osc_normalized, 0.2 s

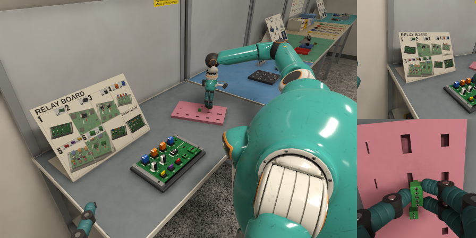R 407 -442 72, -2 3 -100, -16 99 3, 9, tips 0 -13 146, 12 13 147, -12 13 147. L 349 478 326, 76 -64 -7, -64 -77 6, 126, tips 0 75 145, 12 -74 147, -12 -74 147. Base. Camera 61 555 664, 40 -74 -55, -88 -47 -1

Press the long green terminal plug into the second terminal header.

[-0.034, 0.213, 0.108, 0.000, -0.002, -0.310, 1.00, 0.000, 0.000, 0.000, 0.000, 0.000, 0.000, 0.000, 0.000, 0.000, 0.000, 0.000, 0.000, 0.000, 0.000, 0.000, -1.00, 0.000, 0.000, 0.000, 0.000, 0.000, 0.000, 0.000, 0.000, 0.000, 0.000, 0.000, 0.000]
